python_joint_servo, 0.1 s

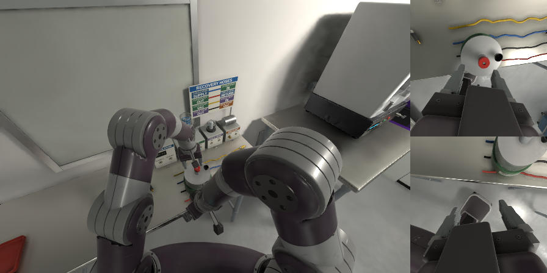R joints -48 12 8 141 69 1 -67, 273 47 196, 21 25 -94, 72 -70 -2, 91. L joints -14 32 1 106 4 35 22, 477 76 208, 10 -7 -99, 20 -97 9, 63. Torso joints 825. Base. Camera 25 4 816, 73 2 -69, 3 -100 0
right.servo_j([-0.829, 0.209, 0.138, 2.454, 1.212, 0.012, -1.176])
right.gripper.move(0.091)
left.servo_j([-0.244, 0.551, 0.015, 1.846, 0.077, 0.611, 0.392])
left.gripper.move(0.063)
torso.move(0.825)
base.move(0.000, 0.000, 0.000)

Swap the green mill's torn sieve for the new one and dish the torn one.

right.servo_j([-0.836, 0.276, 0.019, 2.509, 1.192, 0.012, -1.168])
left.servo_j([-0.250, 0.557, 0.013, 1.836, 0.069, 0.622, 0.369])
left.gripper.move(0.060)
